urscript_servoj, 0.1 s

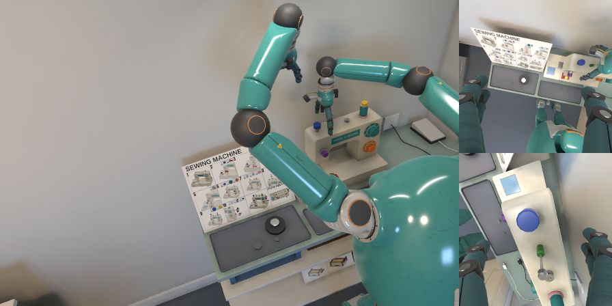R joints 110 29 -71 63 99 -99 73, 530 2 315, 0 0 -100, 97 -24 0, 126, tips 0 -75 145, 12 74 146, -12 74 146. L joints 150 70 -91 83 -62 110 -36, 424 230 600, 27 6 -96, 14 -99 -2, 126, tips 0 75 145, 12 -74 147, -12 -74 147. Torso joints 473. Base. Camera -406 562 1136, 75 -12 -65, -30 -94 -17
servoj([1.9208, 0.4994, -1.2377, 1.1018, 1.7281, -1.7240, 1.2720]) # right
rq_move(0) # right
set_thumb([0.000, -0.075, 0.145]) # right
set_index([0.012, 0.074, 0.146]) # right
set_middle([-0.012, 0.074, 0.146]) # right
servoj([2.6105, 1.2165, -1.5873, 1.4459, -1.0806, 1.9155, -0.6333]) # left
rq_move(0) # left
set_thumb([0.000, 0.075, 0.145]) # left
set_index([0.012, -0.074, 0.147]) # left
set_middle([-0.012, -0.074, 0.147]) # left
set_torso([0.473])
set_base([0.000, 0.000, 0.0000])

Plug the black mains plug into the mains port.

servoj([1.9334, 0.4988, -1.2262, 1.0866, 1.7327, -1.7395, 1.2166]) # right
rq_move(26) # right
set_thumb([0.000, -0.064, 0.145]) # right
set_index([0.012, 0.063, 0.146]) # right
set_middle([-0.012, 0.063, 0.146]) # right
